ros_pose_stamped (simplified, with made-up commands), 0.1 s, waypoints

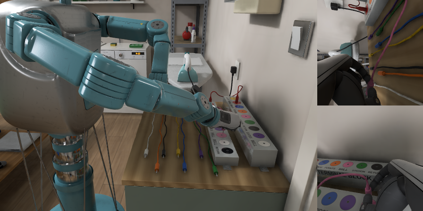R 621 -96 61, 7 70 -71, 100 -9 0, 2, tips 17 34 106, 19 57 108, 6 44 65. L 370 137 49, -47 46 -75, -63 -77 -7, 1, tips 18 -35 106, 20 -57 108, 7 -45 63. Base. Camera 445 -842 436, -7 93 -37, 100 7 0
right_pose: {position: {x: 0.6211, y: -0.0960, z: 0.0611}, orientation: {x: -0.683, y: -0.625, z: -0.280, w: 0.253}}
right_gripper: {position: 0.0017}
right_thumb: {thumb_x: 0.0175, thumb_y: 0.0339, thumb_z: 0.1065}
right_index: {index_x: 0.0187, index_y: 0.0569, index_z: 0.1082}
right_middle: {middle_x: 0.0063, middle_y: 0.0441, middle_z: 0.0653}
left_pose: {position: {x: 0.3696, y: 0.1365, z: 0.0490}, orientation: {x: -0.885, y: 0.306, z: 0.319, w: 0.148}}
left_gripper: {position: 0.0008}
left_thumb: {thumb_x: 0.0179, thumb_y: -0.0349, thumb_z: 0.1055}
left_index: {index_x: 0.0199, index_y: -0.0568, index_z: 0.1077}
left_middle: {middle_x: 0.0067, middle_y: -0.0446, middle_z: 0.0631}
base: {forward: 0.0000, left: 0.0000, turn_left: 0.000}

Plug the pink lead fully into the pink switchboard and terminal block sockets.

right_pose: {position: {x: 0.6207, y: -0.0956, z: 0.0624}, orientation: {x: -0.683, y: -0.625, z: -0.280, w: 0.253}}
right_gripper: {position: 0.0004}
right_thumb: {thumb_x: 0.0180, thumb_y: 0.0372, thumb_z: 0.1053}
right_index: {index_x: 0.0194, index_y: 0.0531, index_z: 0.1063}
right_middle: {middle_x: 0.0063, middle_y: 0.0441, middle_z: 0.0650}
left_pose: {position: {x: 0.4020, y: 0.1241, z: 0.0677}, orientation: {x: -0.884, y: 0.309, z: 0.317, w: 0.149}}
left_gripper: {position: 0.0000}
left_thumb: {thumb_x: 0.0183, thumb_y: -0.0400, thumb_z: 0.1032}
left_index: {index_x: 0.0200, index_y: -0.0500, index_z: 0.1041}
left_middle: {middle_x: 0.0067, middle_y: -0.0437, middle_z: 0.0643}
